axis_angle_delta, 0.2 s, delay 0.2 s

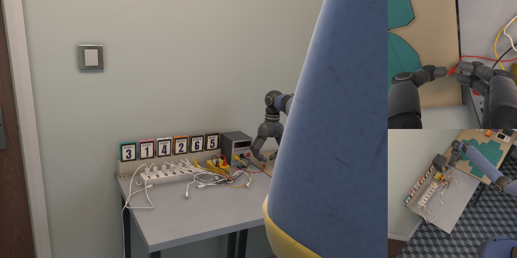R 748 -797 46, 0 0 -100, 50 87 0, 19, tips 0 -21 158, 15 20 160, -15 20 160. Base. Camera 47 349 602, 67 -67 -31, -69 -72 4

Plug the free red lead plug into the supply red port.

position: 1.0 0.0 -1.6; rotation: 0.08 0.04 -1.00 4.3; gripper: 1.8; thumb: 0.0 -0.1 0.0; index: 0.0 0.0 0.0; middle: 0.0 0.0 0.0
base: 0.0 0.0 0.0
